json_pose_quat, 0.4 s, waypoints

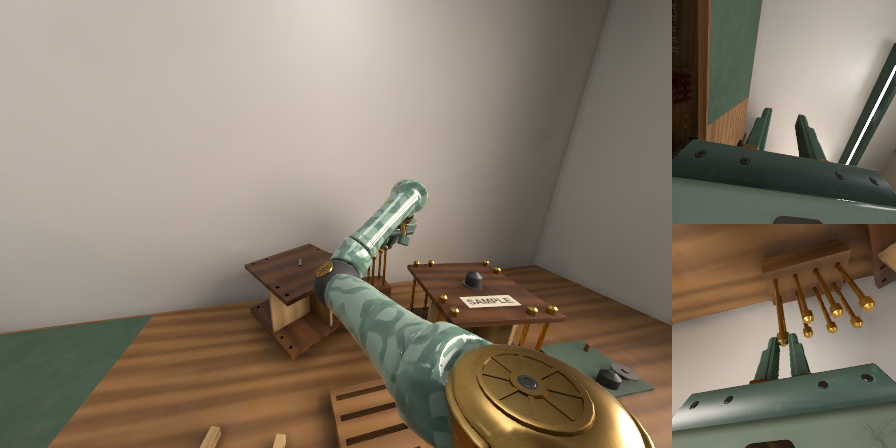R 387 -736 962, 34 -39 -86, 74 67 -1, 14. L 531 475 1007, 77 -63 0, 0 1 100, 34. Base. Head -60 18. Camera 194 -81 1245, 48 -83 -30, -87 -50 0
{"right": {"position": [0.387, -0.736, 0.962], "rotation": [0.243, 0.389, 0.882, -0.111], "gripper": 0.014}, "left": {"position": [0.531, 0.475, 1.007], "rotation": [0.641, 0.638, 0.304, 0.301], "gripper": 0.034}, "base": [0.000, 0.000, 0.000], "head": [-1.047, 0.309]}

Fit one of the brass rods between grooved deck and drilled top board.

{"right": {"position": [0.395, -0.712, 1.103], "rotation": [0.256, 0.292, 0.918, -0.082], "gripper": 0.000}, "left": {"position": [0.532, 0.475, 1.007]}, "head": [-1.045, 0.309]}
